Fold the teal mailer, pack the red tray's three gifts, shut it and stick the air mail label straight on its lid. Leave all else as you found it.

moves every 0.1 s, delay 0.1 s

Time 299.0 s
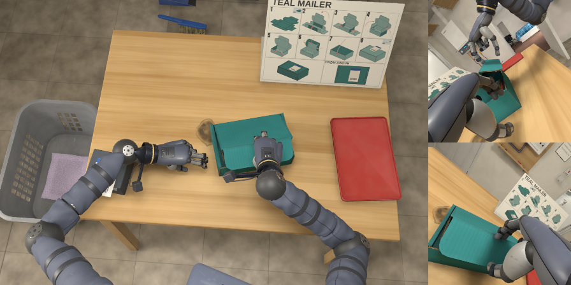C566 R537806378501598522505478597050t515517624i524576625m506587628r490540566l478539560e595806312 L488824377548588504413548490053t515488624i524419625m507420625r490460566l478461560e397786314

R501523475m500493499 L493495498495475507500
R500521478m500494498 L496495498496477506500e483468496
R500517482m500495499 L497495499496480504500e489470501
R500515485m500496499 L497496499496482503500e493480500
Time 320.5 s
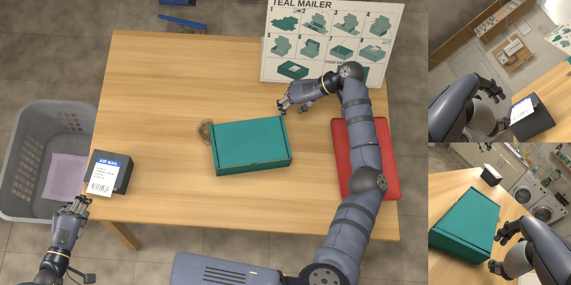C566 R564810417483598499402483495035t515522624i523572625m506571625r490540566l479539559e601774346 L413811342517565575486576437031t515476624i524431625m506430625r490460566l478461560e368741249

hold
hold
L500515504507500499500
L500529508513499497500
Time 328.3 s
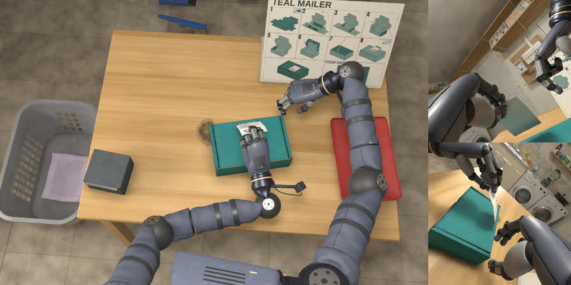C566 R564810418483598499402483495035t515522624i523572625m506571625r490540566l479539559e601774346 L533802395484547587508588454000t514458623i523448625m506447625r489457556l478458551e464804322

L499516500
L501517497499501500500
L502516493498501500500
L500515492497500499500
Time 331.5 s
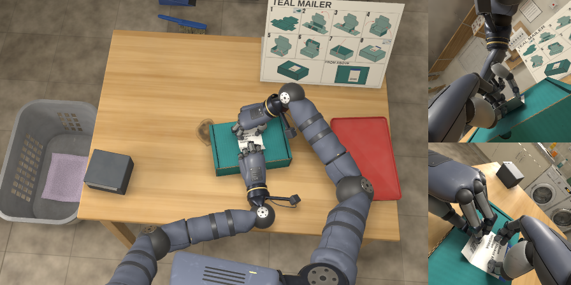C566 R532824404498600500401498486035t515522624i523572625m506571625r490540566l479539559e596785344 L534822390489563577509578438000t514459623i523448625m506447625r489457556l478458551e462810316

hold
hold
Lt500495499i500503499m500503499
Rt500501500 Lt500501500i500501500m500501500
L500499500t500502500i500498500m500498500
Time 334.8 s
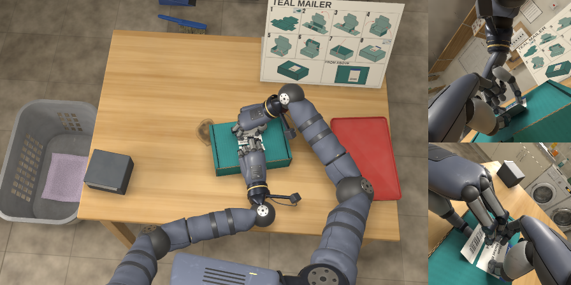C566 R532824404499600501401499486035t515522624i523572625m506572625r490540566l479539559e596785344 L534820390489563577509578438024t516473624i523434625m506434626r490460566l479461560e462809317

Rt501503500i500499500m500499500r500500499 L500501495
Rt501507499i500496499m500497499r500500498l500500498 L501501495
Rt501500500i501500500m500500501r499500500l500499500 L502501494
Ri500501500 L502501493
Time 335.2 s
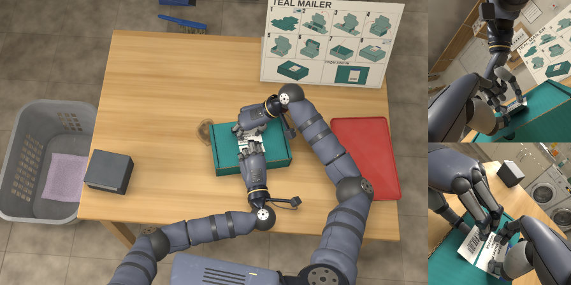C566 R532824404499600501401499486034t515522624i523570625m506571625r490540566l479539559e596785344 L534820388489563577509578438024t515473624i523434625m506434626r490460566l479461560e462810316

Rm500502501r500500501l500500501 L501501491
Rt501500501 L501501489
L502501486e500502498
Rm500502500 L503500484
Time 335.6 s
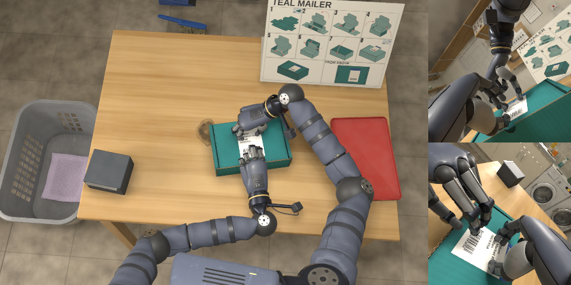C566 R532824404499600501401499486034t515521624i523571625m506570625r490540566l478539559e596785344 L535820383489563577509578438024t515473624i523434625m506434626r490460566l479461560e462812314

L502500490
hold
hold
Rm500499500
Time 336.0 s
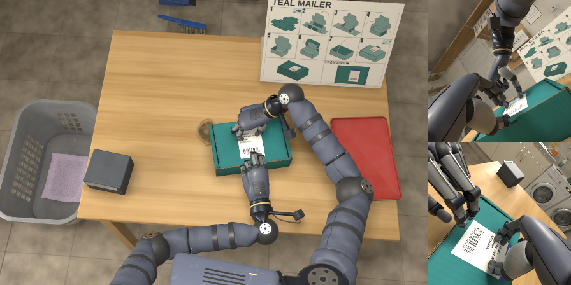C566 R531824404499600501401499486035t515521624i523571625m506572625r490540566l478539559e596785344 L535819378489563577509578438024t515473624i523434625m506434626r490460566l479461560e462812313

R501507500t501501500 L497500501499501500500t500504500i500495500m500495499
R501499500 L478496498496505500500t500513500i500487500m500487499
R500492502t502501500 L457492496494509499500t500519500i500481501m500481500e442502502
R497490511 L447488497492510499500e432496502
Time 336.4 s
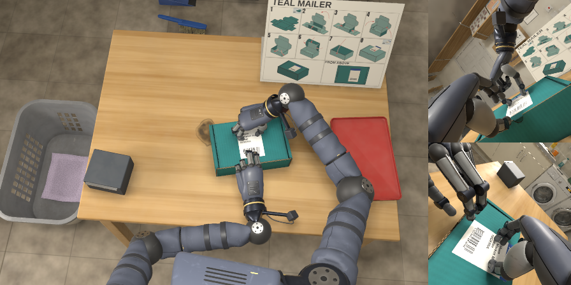C566 R532824404499600500401499486034t515522624i523571625m506571625r490540566l478539559e596785344 L529819378493566575505575434039t515480624i524426625m506426625r490460566l479461560e457813314

R495495519t499500500 L446485500490510500500i500492500e434489501
R497506516t499500500 L449485505488509501500e439484500
R499513508 L450484509487508501500e443478500
R500510503 L451483511486508501500e446473499
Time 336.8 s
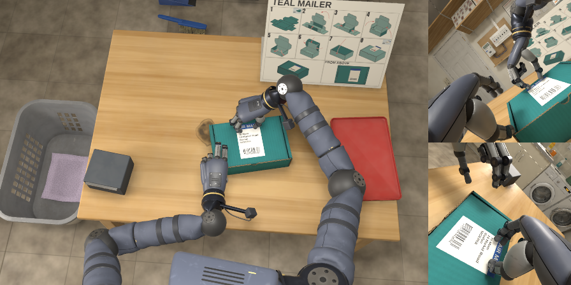C566 R530823410498600499401498486034t515522624i523571625m506571625r490540566l478539559e590783348 L506813379503577564495564423063t515492624i524414625m506414625r490460566l479461560e428809314

R501504500 L450483511486508501500e448468497
R501498496t499499500 L450484512486508501500e450465494
R502491490t499499500 L454486511487507501500e456465492
R505490476 L472490506492504501500
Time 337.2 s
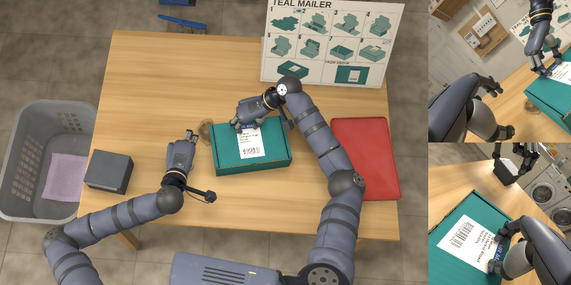C566 R531823409498600500401498486034t515522624i523571625m506571625r490540566l478539559e590783348 L484806384508588546484547413063t515493624i524414625m506414625r490460566l479461560e405796313

R507496463
R506507471 L501500499499500500500
R503515487 L501501500
R500512497
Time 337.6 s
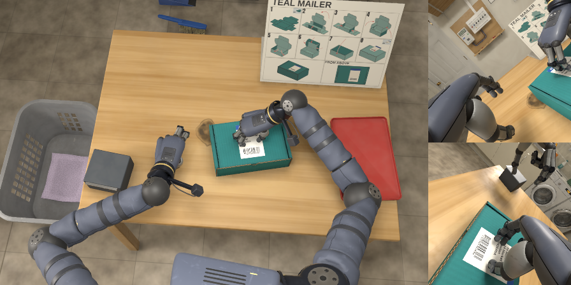C566 R533823397498600500401498486034t515522624i523571625m506571625r490540566l478539559e600786341 L480804384508591541481542411063t515493624i524414625m506414625r490460566l479461560e398790312

R499503499
R500497498t500501500
R501490495
R502490489
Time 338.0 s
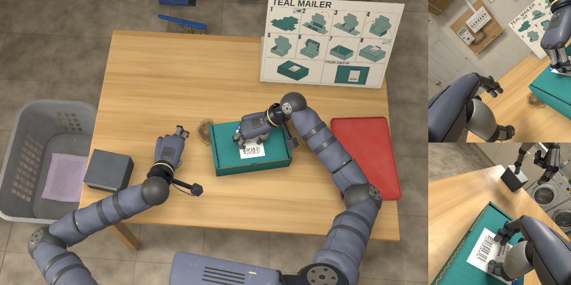C566 R533823396498600500401498486035t514522624i523571625m506571625r490540566l478539559e601787340 L480804384508591541482542411063t515493624i524414625m506414625r490460566l479461560e398790312

R502496482
R502507485
R501515492
R501512498
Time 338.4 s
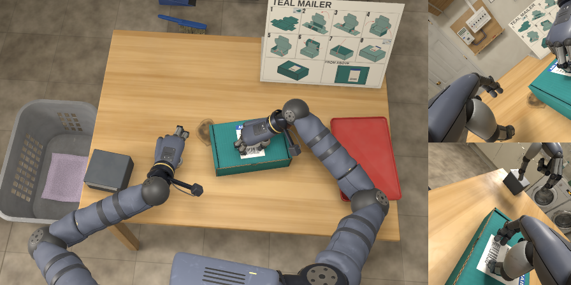C566 R533823390498600500401498486034t515522624i523571625m506571625r490540566l478539559e605787337 L480804384508591541482542411063t515493624i524414625m506414625r490460566l479461560e398790312

R500503500
R500494500
R504484501500501501500
R521478508500508504500
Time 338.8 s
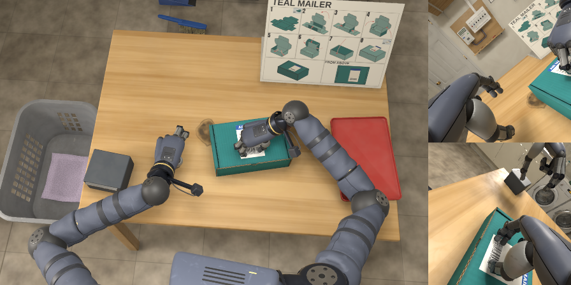C566 R534823390498600500401498486034t515522624i523571625m506571625r490540566l478539559e605788336 L480804384508591541482542411063t515493624i524414625m506414625r490460566l479461560e398790312

R538478514500516506500e528487484
R546480517500520507500
R547480518500520507500
R547482518500519507500
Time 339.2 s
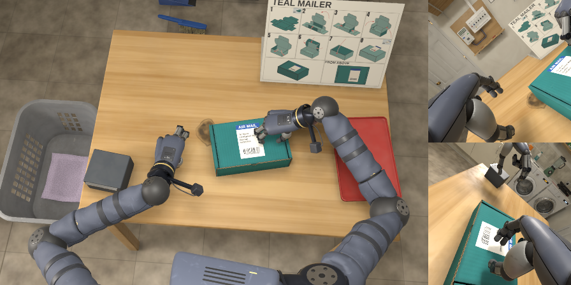C566 R550813396489599502401489510034t515522624i523571625m506571625r490540566l478539559e615783330 L480804384508591541482542411063t515493624i524414625m506414625r490460566l479461560e398790312

R546482518501519507500
R547484517502518506500
R548486517502517505500
R548487518502516505500
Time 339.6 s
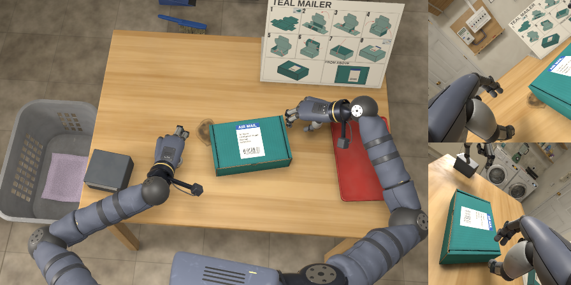C566 R570806404481598508409479536034t515522624i523571625m506571625r490540566l478539559e625778321 L480804384508591541482542411063t515493624i524414625m506414625r490460566l479461560e398790312

R545488516502515504500
R528492510501509502500e507492493
Re503495498
hold
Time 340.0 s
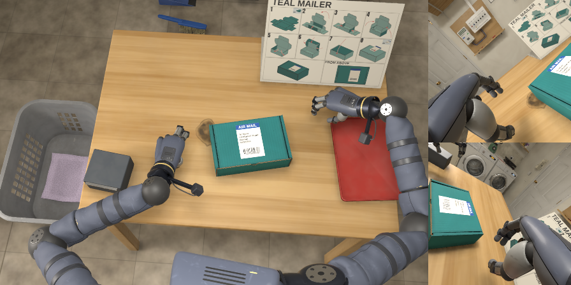C566 R586801409478597513418474551034t515522624i523571625m506571625r490540566l478539559e629775317 L480804384508591541482542411063t515493624i524414625m506414625r490460566l479461560e398790312

hold
hold
hold
L500499499
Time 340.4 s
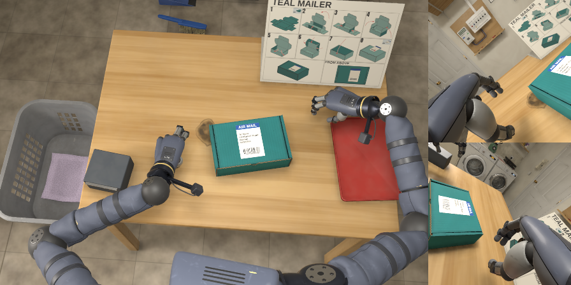C566 R585801409478597513418474551034t515522624i523571625m506571625r490540566l478539559e629774317 L480804384508591541482542411063t515493624i524414625m506414625r490460566l479461560e398790312

L500499498
L500499499
hold
hold
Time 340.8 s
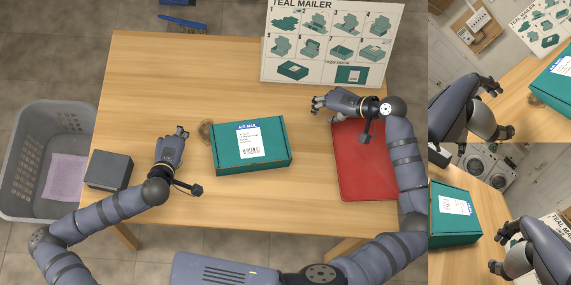C566 R585801409478597513418474551034t515522624i523571625m506571625r490540566l478539559e629774317 L480804384508591541482542411063t515493624i524414625m506414625r490460566l479461560e398790312

R500500500
hold
hold
hold
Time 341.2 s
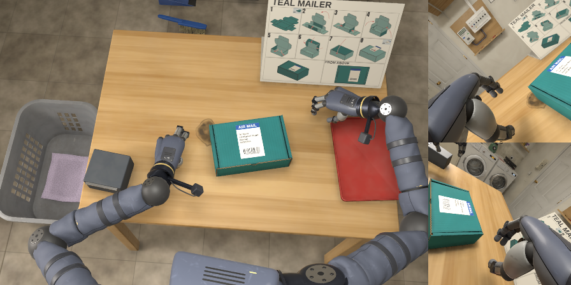C566 R585801409478597513418474551034t515522624i523571625m506571625r490540566l478539559e629774317 L480804384508591541482542411063t515493624i524414625m506414625r490460566l479461560e398790312

hold
hold
hold
hold
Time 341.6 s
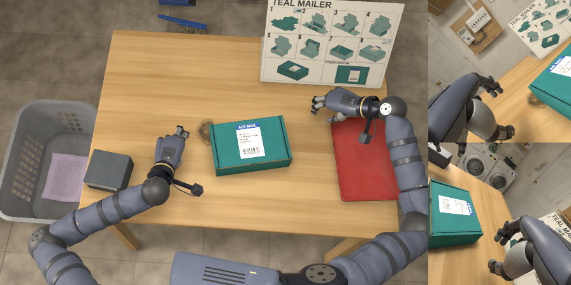C566 R585801409478597513418474551034t515522624i523571625m506571625r490540566l478539559e629774317 L480804384508591541482542411063t515493624i524414625m506414625r490460566l479461560e398790312

done
